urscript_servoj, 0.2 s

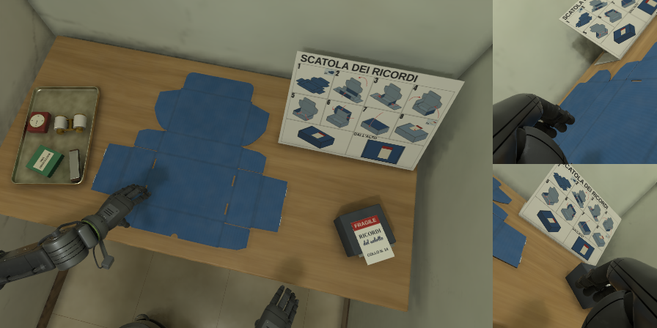R joints 32 40 -33 114 17 -71 43, 581 -207 905, 31 0 -95, 95 1 31, 81, tips 13 -10 103, 18 89 104, 3 90 105, -11 90 102, -24 88 86. L joints 31 41 -32 114 17 -71 42, 578 213 904, 31 0 -95, -95 0 -31, 81, tips 13 10 103, 18 -89 104, 3 -90 105, -11 -90 102, -24 -88 86. Torso joints 683. Base. Camera 595 -133 1769, 27 20 -94, 57 -82 -1
servoj([0.5505, 0.7020, -0.5827, 1.9868, 0.2963, -1.2374, 0.7424]) # right
rq_move(0) # right
set_thumb([0.013, -0.010, 0.103]) # right
set_index([0.018, 0.089, 0.104]) # right
set_middle([0.003, 0.090, 0.105]) # right
set_ring([-0.011, 0.090, 0.102]) # right
set_little([-0.024, 0.088, 0.086]) # right
servoj([0.5362, 0.7111, -0.5648, 1.9954, 0.3031, -1.2447, 0.7398]) # left
rq_move(0) # left
set_thumb([0.013, 0.010, 0.103]) # left
set_index([0.018, -0.089, 0.104]) # left
set_middle([0.003, -0.090, 0.105]) # left
set_ring([-0.011, -0.090, 0.102]) # left
set_little([-0.024, -0.088, 0.086]) # left
set_torso([0.683])
set_base([0.000, 0.000, 0.0000])

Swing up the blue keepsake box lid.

servoj([0.5545, 0.6970, -0.5859, 1.9787, 0.2950, -1.2363, 0.7404]) # right
servoj([0.5377, 0.7100, -0.5652, 1.9865, 0.3059, -1.2391, 0.7370]) # left
set_base([0.004, 0.003, -0.0019])
